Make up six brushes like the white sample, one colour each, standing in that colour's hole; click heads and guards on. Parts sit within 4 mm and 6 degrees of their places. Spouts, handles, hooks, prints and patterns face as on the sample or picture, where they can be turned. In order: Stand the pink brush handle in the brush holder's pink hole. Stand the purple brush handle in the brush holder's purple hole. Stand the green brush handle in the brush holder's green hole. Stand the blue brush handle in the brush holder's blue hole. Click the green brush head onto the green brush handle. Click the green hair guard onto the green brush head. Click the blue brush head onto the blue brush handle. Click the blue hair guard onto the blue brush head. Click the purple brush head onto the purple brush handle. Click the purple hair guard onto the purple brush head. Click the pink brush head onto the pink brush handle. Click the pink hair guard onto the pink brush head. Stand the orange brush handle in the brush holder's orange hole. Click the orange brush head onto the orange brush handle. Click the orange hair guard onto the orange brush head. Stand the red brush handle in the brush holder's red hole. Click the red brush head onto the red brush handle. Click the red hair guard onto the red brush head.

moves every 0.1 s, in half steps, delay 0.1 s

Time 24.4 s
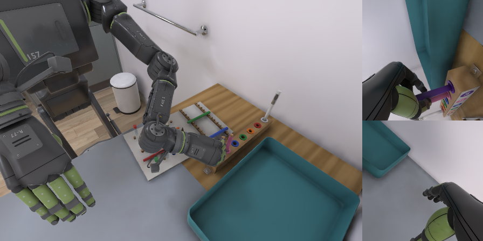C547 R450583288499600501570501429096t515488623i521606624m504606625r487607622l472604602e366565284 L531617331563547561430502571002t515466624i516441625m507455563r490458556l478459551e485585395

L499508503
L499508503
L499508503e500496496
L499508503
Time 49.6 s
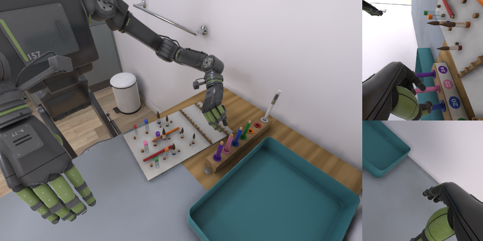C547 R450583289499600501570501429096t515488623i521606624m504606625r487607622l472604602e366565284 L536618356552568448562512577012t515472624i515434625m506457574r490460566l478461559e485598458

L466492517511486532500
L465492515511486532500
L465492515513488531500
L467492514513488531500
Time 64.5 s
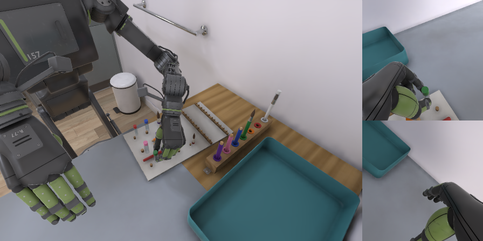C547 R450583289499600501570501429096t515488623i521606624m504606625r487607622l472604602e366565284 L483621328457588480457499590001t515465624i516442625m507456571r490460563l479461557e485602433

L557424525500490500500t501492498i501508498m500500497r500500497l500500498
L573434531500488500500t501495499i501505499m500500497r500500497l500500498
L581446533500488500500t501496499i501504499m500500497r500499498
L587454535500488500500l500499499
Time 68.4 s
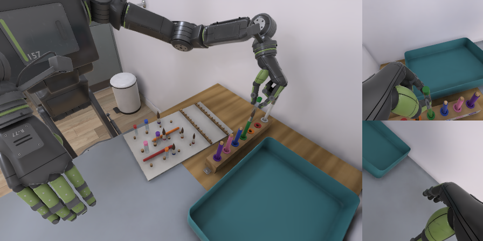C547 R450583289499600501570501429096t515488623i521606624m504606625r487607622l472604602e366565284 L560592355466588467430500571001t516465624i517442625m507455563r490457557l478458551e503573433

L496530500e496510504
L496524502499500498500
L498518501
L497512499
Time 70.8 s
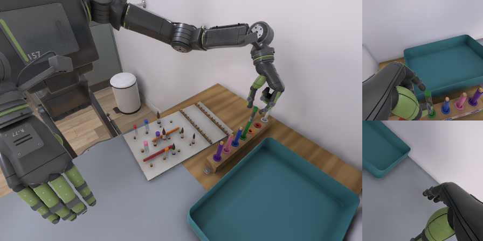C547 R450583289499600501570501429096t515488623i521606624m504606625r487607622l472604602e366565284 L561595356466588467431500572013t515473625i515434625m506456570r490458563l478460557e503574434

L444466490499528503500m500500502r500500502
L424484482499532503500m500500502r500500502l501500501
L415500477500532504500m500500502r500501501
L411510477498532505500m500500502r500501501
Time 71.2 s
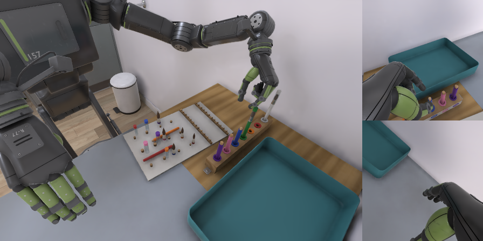C547 R450583289499600501570501429096t515488623i521606624m504606625r487607622l472604602e366565284 L548589353458587474446499584013t515473625i515434625m507457572r490459565l479461559e503573433

L410516475497530504500m500500502
L407520475499530503500
L406524473500530504500e489524492
L409528474500530504500
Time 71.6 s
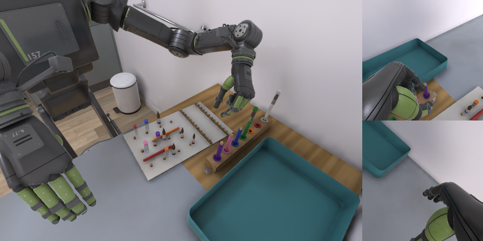C547 R450583289499600501570501429096t515488623i521606624m504606625r487607622l472604602e366565284 L528593348451586484467499595013t515473625i515434625m507457574r490460566l479461559e500579433

L413530474498530505500
L419538475498530505500
L424544477499530503500
L437554482499530503500
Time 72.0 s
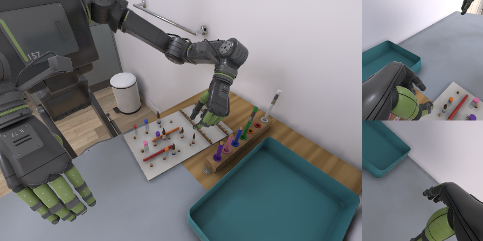C547 R450583289499600501570501429096t515488623i521606624m504606625r487607622l472604602e366565284 L509601343446584495490499599013t515473625i515434625m507457574r490460566l479461559e497585430

L455564486499528503500
L477564494499520503500
L492556497499512503500
L498540501
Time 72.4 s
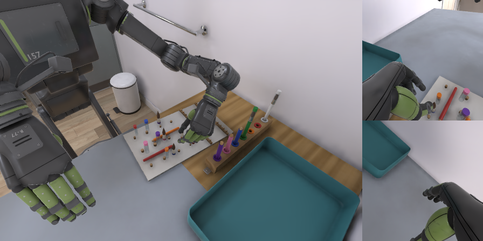C547 R450583289499600501570501429096t515488623i521606624m504606625r487607622l472604602e366565284 L501613341444583504507500600013t515473625i515434625m507457574r490460566l479461559e494591425

L498524501
L499510503
hold
hold
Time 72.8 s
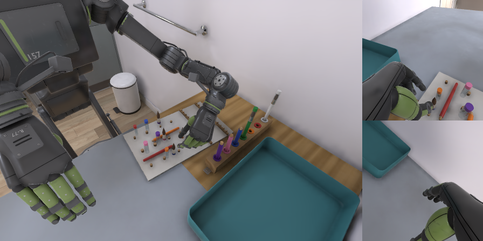C547 R450583289499600501570501429096t515488623i521606624m504606625r487607622l472604602e366565284 L501620341444583505509500600013t515473625i515434625m507457574r490460566l479460559e492592424

hold
hold
hold
L501496502
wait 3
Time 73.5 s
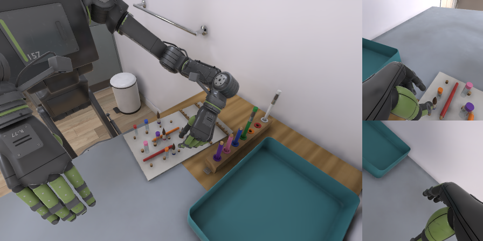C547 R450583289499600501570501429096t515488623i521606624m504606625r487607622l472604602e366565284 L502620341444583505509500600013t515473625i515434625m507457574r490460566l479460559e492592424

L490506503
L484516504
L478528504
L473540504
L478546504
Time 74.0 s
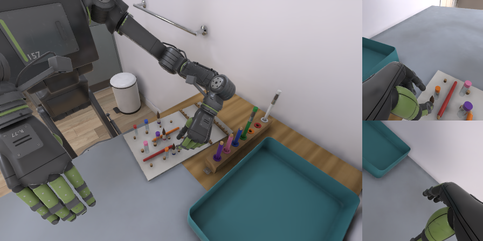C547 R450583289499600501570501429096t515488623i521606624m504606625r487607622l472604602e366565284 L499624341444583505509500600013t515473625i515434625m507457574r490460566l479460559e491595426

L486544503
L494538501
L498530501t500498500i500502501
L498520501t500494499i501503500
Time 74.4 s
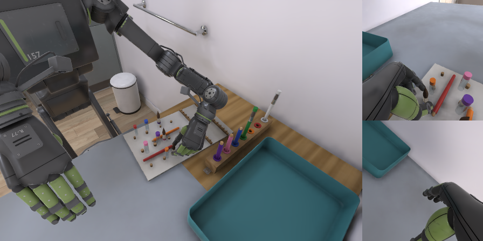C547 R450583289499600501570501429096t515488623i521606624m504606625r487607622l472604602e366565284 L496633342444583505509500600013t515473625i515434625m507457574r490460566l479460559e488598427

L498510501t500498500i500502500
L498504501
hold
hold
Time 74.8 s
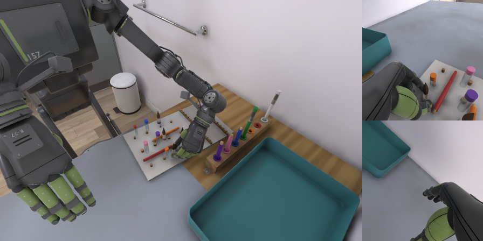C547 R450583289499600501570501429096t515488623i521606624m504606625r487607622l472604602e366565284 L496637342444583505509500600008t515470624i515436625m507457574r490460566l479461559e487599426

hold
L499494503t499495500i500504500
L499492503501500502500
L498496501t500495500i501505500
Lt500494500i500505500
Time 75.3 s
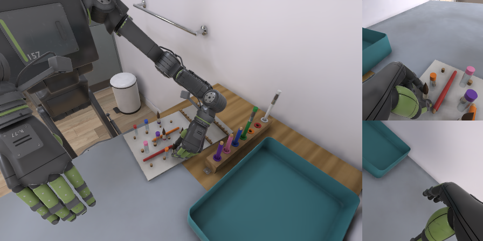C547 R450583289499600501570501429096t515488623i521606624m504606625r487607622l472604602e366565284 L496637342444583505509500600006t515468625i515438625m507457574r490460566l479460559e487599426

Lt500495500i500505500
Lt500498499i500502499
L498500501t501494498i501506498m500500499r500500499l500500499
L500498500t501490496i502510496m500500497r500500497l500500497
L498488501t501488496i502511496
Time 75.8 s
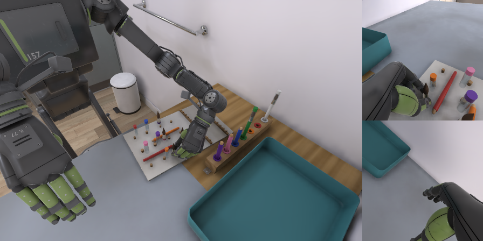C547 R450583289499600501570501429096t515488623i521606624m504606625r487607622l472604602e366565284 L496637342443582506509499600000t515464625i516441625m507456574r490460566l479460559e487599426

L499476503t501488496i502511496m500500497r500500497
L504458503499496498500m500500497r500500497l501499498
L507448505496490497500m500500497l501499498
L513454509494478496500m500500497r500500497l500499498
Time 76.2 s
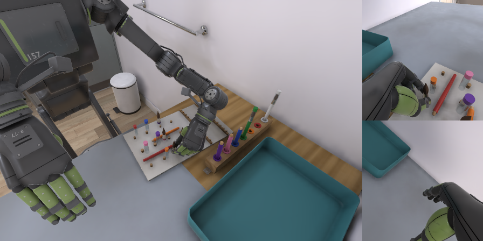C547 R450583289499600501570501429096t515488623i521606624m504606625r487607622l472604602e366565284 L497632342444582505508500600000t515463624i516442625m507456570r490460562l479460556e488598427

L520466513493468495500
L520472513491466495500m500500497r500500497l500500498
L520476513492466497500
L520480513492466497500m500500497r499499498l500499498e494504547
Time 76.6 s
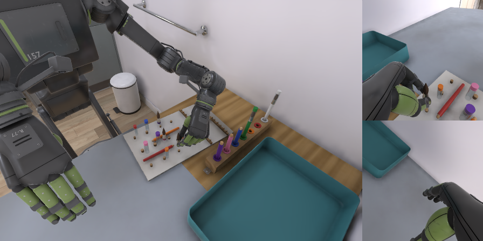C547 R450583289499600501570501429096t515488623i521606624m504606625r487607622l472604602e366565284 L501624343447584489487505599000t515463624i516442625m507456567r491460559l479459554e488599437

L519480511490466498500
L519480511491466500500
L520480513493464499500m500499498r500499499l500500499
L521480512493464499500
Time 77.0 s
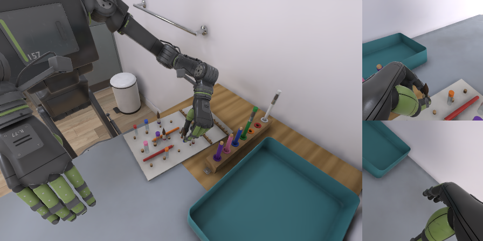C547 R450583289499600501570501429096t515488623i521606624m504606625r487607622l472604602e366565284 L506620345453583470462511592000t515463624i516442625m507456564r490459557l478458552e486600447

L521480510492466502500
L521482512492466502500r500498499
L521482512494466501500
L521482512495464503500
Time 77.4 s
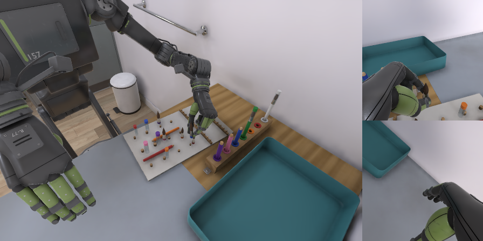C547 R450583289499600501570501429096t515488623i521606624m504606625r487607622l472604602e366565284 L511616347463581454438516577000t515463624i516442625m507455563r490458556l478458551e483602454

L521482510493464504500
L521482510493466504500
L523482511496466504500
L525482510496464506500
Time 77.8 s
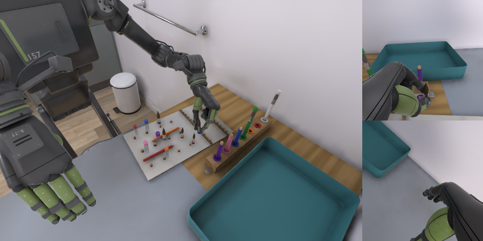C547 R450583289499600501570501429096t515488623i521606624m504606625r487607622l472604602e366565284 L517612349476578442420517557000t515463624i516442625m507455563r490457556l478458551e479605456

L522482509496464504500
L522484509496464504500
L524484508498466505500
L524482508498466505500
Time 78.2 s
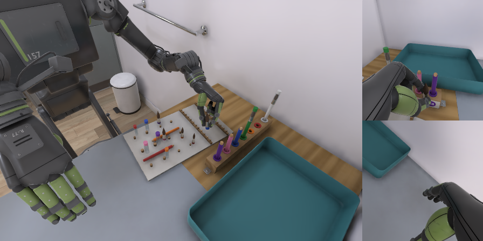C547 R450583289499600501570501429096t515488623i521606624m504606625r487607622l472604602e366565284 L524609350489575435407515532000t515463624i516442625m507455563r490457556l478458551e474610452

L523484506498464505500
L522484505499464507500
L524484504499466507500
L524486504501466506500
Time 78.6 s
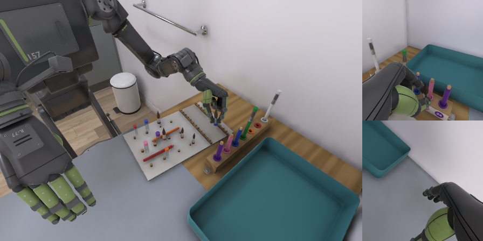C547 R450583289499600501570501429096t515488623i521606624m504606625r487607622l472604602e366565284 L529606352502574433401511509000t515463624i516442625m507455563r490457556l478458551e472613444

L523486502501464506500
L523486502502464508500
L523486502502464508500
L522486500504466507500
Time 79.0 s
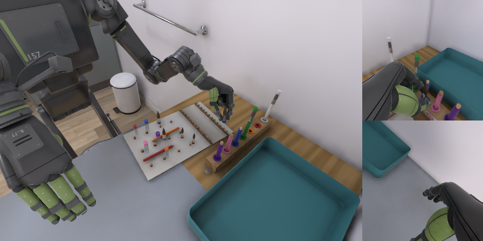C547 R450583289499600501570501429096t515488623i521606624m504606625r487607622l472604602e366565284 L536603352517575436402505479000t515463624i516442625m507455563r490457556l478458551e472613433

L523488497505466506500
L523490497505464506500
L521490494506466508500
L522494489506466508500
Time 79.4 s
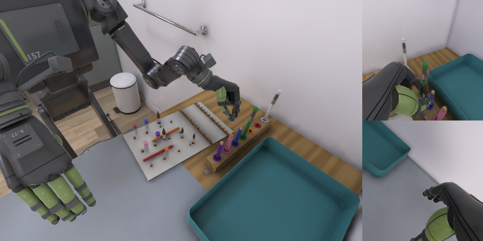C547 R450583289499600501570501429096t515488623i521606624m504606625r487607622l472604602e366565284 L542601352529578444411501454000t515463624i516442625m507455563r490457556l478458551e474610420

L522498485507468505500e514466446
L521502479506472504500e514466451
L521506479504480504500
L513512487504488503500
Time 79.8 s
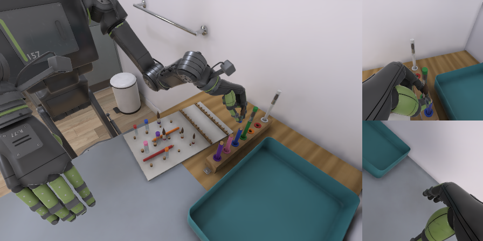C547 R450583288499600501570501429096t515488623i521606624m504606625r487607622l472604602e366565284 L547600350537582455423499436000t515463624i516442625m507455563r490457556l478458551e477603408

L504512496502494499500t502488496
L500508500500498500500
hold
hold
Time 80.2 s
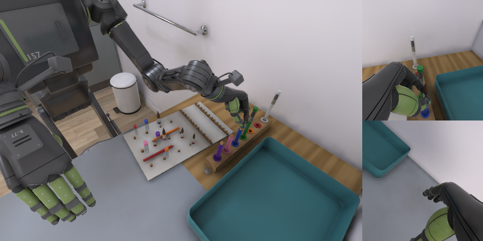C547 R450583289499600501570501429096t515488623i521606624m504606625r487607622l472604602e366565284 L550604347539583460429500430000t515463624i516442625m507455563r490457556l478458551e477602405

hold
L497502504
L496504504
L496506504
L496508502
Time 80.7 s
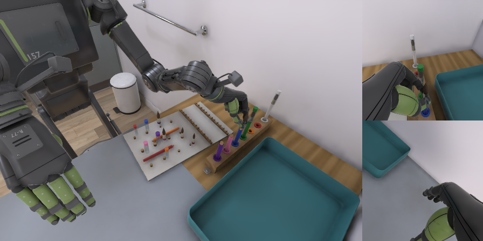C547 R450583288499600501570501429096t515488623i521606624m504606625r487607622l472604602e366565284 L549604347539583460429499430000t515463624i516442625m507455563r490457556l478458551e476602405

L498508501
L498508501
hold
hold
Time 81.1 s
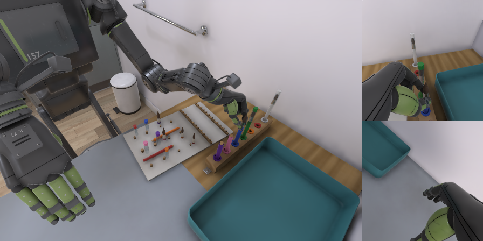C547 R450583289499600501570501429096t515488623i521606624m504606625r487607622l472604602e366565284 L549606347539583460429500430000t516463624i516442625m507455563r490457556l478458551e476603406

hold
Lt503480492i503519492m500500501r500501501l501500501
L500506500t504469485i505530485
L498512501t504466482i506533482
L499518503
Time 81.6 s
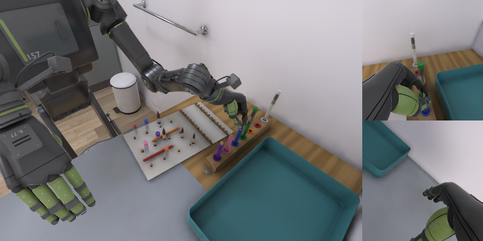C547 R450583288499600501570501429096t515488623i521606624m504606625r487607622l472604602e366565284 L549606347539583460429500430000t516462624i517442625m507455563r490457556l479458552e476603406

L499524503r500499499l500500499
L499530503502500504500t504467483m500500499
L499534503e499504507
L498538501e502504513
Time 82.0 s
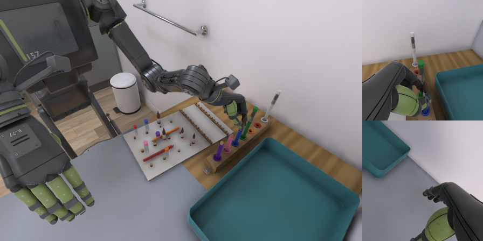C547 R449583289499600501570501429096t515488623i521606624m504606625r487607622l472604602e366565284 L549607347540582459429500430000t518461624i517442625m507455563r490457556l478458551e475604406

hold
hold
hold
L499524503t501474488i504526488
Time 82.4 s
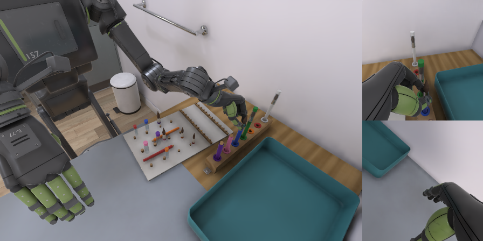C547 R449583289499600501570501429096t515488623i521606624m504606625r487607622l472604602e366565284 L549608347540582459429500430000t518462624i517443625m507455563r490457556l478458551e476603407

L499516503t500491497i501509497
L500508500t500501500i500499500
L500500500t500503500i500497500
L499498503t500504500i499495500
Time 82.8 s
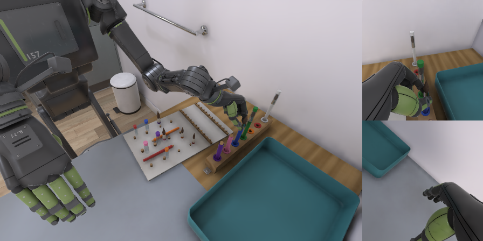C547 R450583288499600501570501429096t515488623i521606624m504606625r487607622l472604602e366565284 L549608347539583460429500430000t518463624i517441625m507455563r490457556l478458551e476603407

L496496504t499511500i499490500m500501505r500502503l500500503
L491490509t497512500i498490500m500501506r500503504l500501503
L483484515t497507500i499496500m500500506r500501504l501502506
L467482523500504500500t498501500i499501500m499500506r500501507l500501504
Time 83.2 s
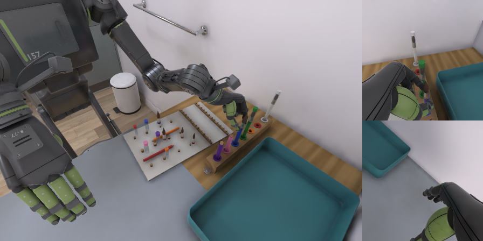C547 R450583288499600501570501429096t515488623i521606624m504606625r487607622l472604602e366565284 L548607348538583460429499430016t516474624i515431625m507456567r490459559l478459554e476603407

L454484529500512500500m499500505l500500503
L453492528502522499500m500501504l500500502
L455500522504532500500m500500502e494524552
L457504517504536500500r500500501e496520555
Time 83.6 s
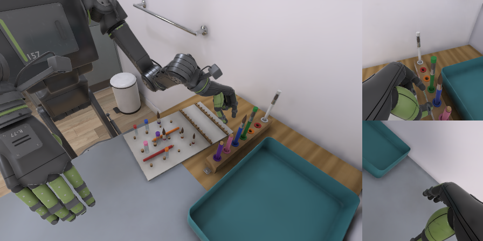C547 R450583289499600501570501429096t515488623i521606624m504606625r487607622l472604602e366565284 L539604353533584456421500439014t515474624i515433625m506457573r490460565l478460558e474608414

L461504515504536498500l500500501
L460502513504536498500m500500501
L460504513504536498500
L461504512502536499500l501501501
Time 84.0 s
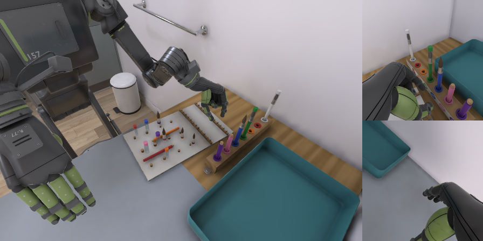C547 R450583289499600501570501429096t515488623i521606624m504606625r487607622l472604602e366565284 L529606356521585452407503464014t515474624i515433625m506457574r490460566l478460559e472612426

L462506514503536501500
L460506513504538500500
L461506512504536498500e500500554
L461506511504536498500
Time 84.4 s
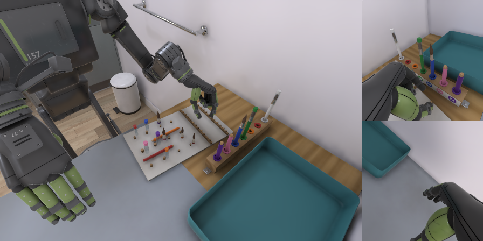C547 R450583289499600501570501429096t515488623i521606624m504606625r487607622l472604602e366565284 L521607359508586450400504491014t515474624i515433625m506457574r490460566l479461560e471614437

L459508511504536500500
L461506511503536501500
L461506511502536499500
L461506511502536499500
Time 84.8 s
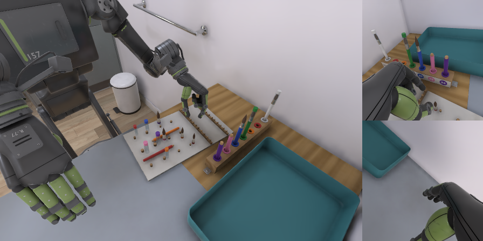C547 R450583289499600501570501429096t515488623i521606624m504606625r487607622l472604602e366565284 L513609361496587451401504515014t515474624i515433625m506457574r490460566l479461560e470613448

L459506511504536498500
L459508511504536498500
L461506511502536499500
L460506509503538501500
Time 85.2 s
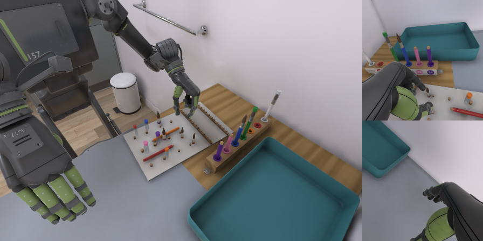C547 R450583289499600501570501429096t515488623i521606624m504606625r487607622l472604602e366565284 L502611364483589457411505545014t515474624i515433625m506457574r490460566l479461560e470611457

L460508509504536500500
L461508511504536498500
L458506510504538498500
L458506510504536500500
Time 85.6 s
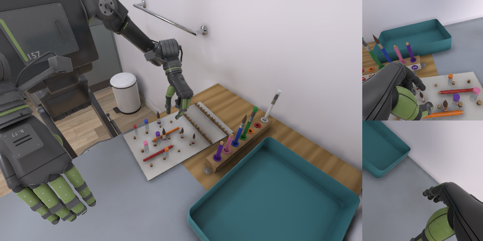C547 R450583289499600501570501429096t515488623i521606624m504606625r487607622l472604602e366565284 L493614366472590466427504568014t515474624i515433625m506457574r490460566l479461560e471608464

L460508509503536501500
L460508509502536499500
L460508509504536498500
L460508509504536500500
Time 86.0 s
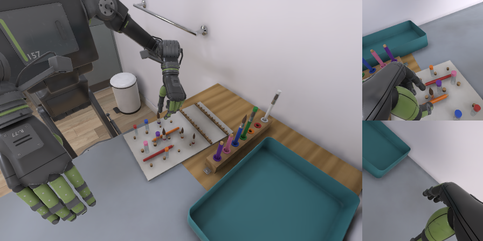C547 R450583289499600501570501429096t515488623i521606624m504606625r487607622l472604602e366565284 L485615368466591475446502584014t515474624i515433625m506457574r490460566l479461560e473604468

L462508508503532501500
L460512509502528499500
L462514510502522499500
L476516505502514499500
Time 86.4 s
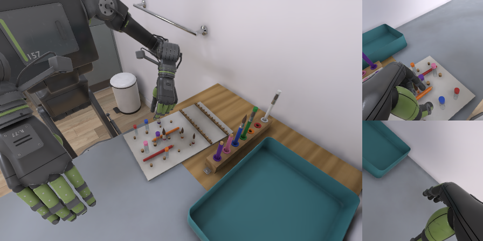C547 R450583289499600501570501429096t515488623i521606624m504606625r487607622l472604602e366565284 L477618370461591486468501595014t515474624i515433625m506457574r490460566l479461560e475602469

L490516503
L498510501
hold
hold
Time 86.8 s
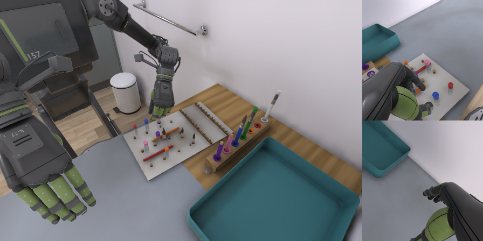C547 R450583289499600501570501429096t515488623i521606624m504606625r487607622l472604602e366565284 L474621371461591490474500597014t515474624i515433625m506457574r490460566l479461560e474602470

hold
L490502498
L482508495
L478516495501500502500
L477524494
